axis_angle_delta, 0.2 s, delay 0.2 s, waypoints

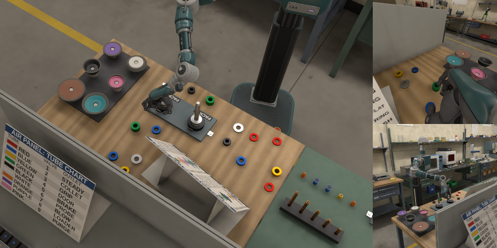R 648 -479 979, 50 4 -86, 9 -100 1, 31, tips 16 15 108, 16 79 109, 6 44 74, -10 40 66, -22 39 60. Base. Camera 1586 -187 2506, -51 -9 -85, -23 97 4

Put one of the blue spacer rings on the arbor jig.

position: 0.0 0.0 -8.0; rotation: 0.10 -0.50 -0.86 0.6; gripper: 3.1; thumb: 0.0 0.0 0.0; index: 0.0 0.0 0.1; middle: 0.0 0.0 0.0; ring: 0.0 0.0 0.1; little: 0.0 -0.1 0.0
base: -0.1 0.0 0.0
